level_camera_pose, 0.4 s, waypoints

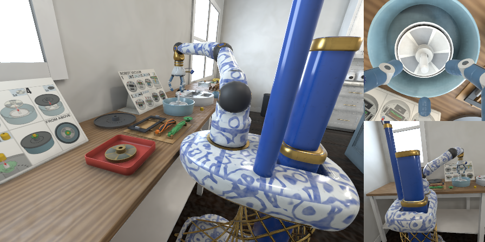R -17 198 1104, 1 100 -1, -40 0 -92, 62, tips 0 -40 146, 34 19 146, -34 20 146. Base. Camera 360, 1 36 93, 100 -4 0
R496550526501600499460500408062t500500500i500500500m500500500 B500500500

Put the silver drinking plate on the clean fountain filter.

R478543515501600499460499408064i501500500m499500500
